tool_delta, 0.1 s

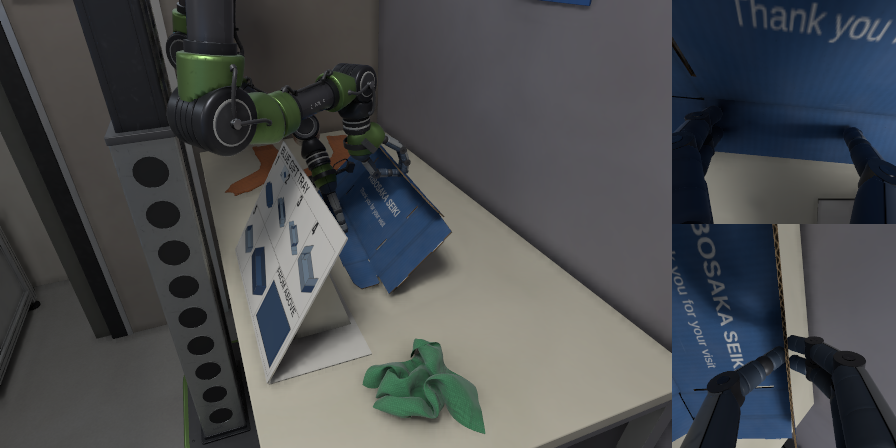R 128 440 929, 68 72 16, 70 -70 17, 0, tips 0 -5 144, 12 11 146, -12 11 146. L -18 602 1013, 25 97 8, 24 1 -97, 126, tips 0 72 145, 12 -70 146, -12 -71 146. Base. Camera 625, -2 53 85, 100 4 0

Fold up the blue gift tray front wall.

R500488471487500500500t500507496i500494497m500494497 L498500504498500500485t500499501i500500501m500513504 B500500500
